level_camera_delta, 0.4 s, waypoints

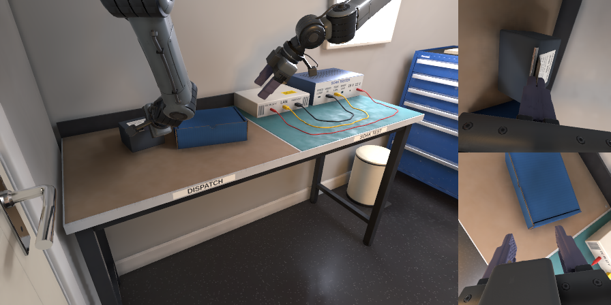R 99 234 850, -56 79 24, -8 -35 93, 60. L -262 343 814, -51 48 71, -29 -88 39, 0. Base. Camera 434, 0 48 88, 100 1 0

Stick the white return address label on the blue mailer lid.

R500500500 L500496500500500500499 B500500500
